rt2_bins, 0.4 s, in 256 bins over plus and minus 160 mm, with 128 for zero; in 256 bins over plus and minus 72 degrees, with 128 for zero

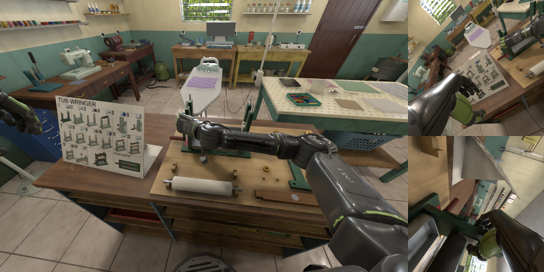R 607 -17 156, 90 -22 -38, 25 97 2, 37, tips 15 21 124, 21 72 125, 4 73 125, -13 73 122, -28 75 109. L 353 330 342, 0 0 -100, -97 26 0, 44, tips 15 -18 124, 21 -76 126, 4 -77 125, -13 -77 122, -28 -79 109. Base. Head -8 42. Camera 105 -10 527, 73 -11 -67, -14 -99 0

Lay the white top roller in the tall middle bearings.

0 92 137 144 128 129 129 133 128 124 128 128 132 128 128 133 128 128 133 128 128 133 128 128 128 128 128 128 128 139 128 128 128 128 128 128 128 128 128 128 128 128 128 128 128 128 128 128 128 128
